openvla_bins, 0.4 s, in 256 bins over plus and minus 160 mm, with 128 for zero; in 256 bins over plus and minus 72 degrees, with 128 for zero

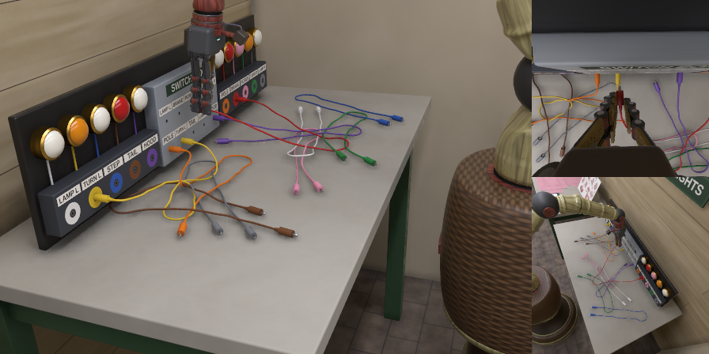R -139 -165 1308, -9 88 46, 34 -41 85, 12. Base. Camera 1331, -4 -91 -42

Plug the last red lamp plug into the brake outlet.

118 137 135 128 129 129 13 128 128 128
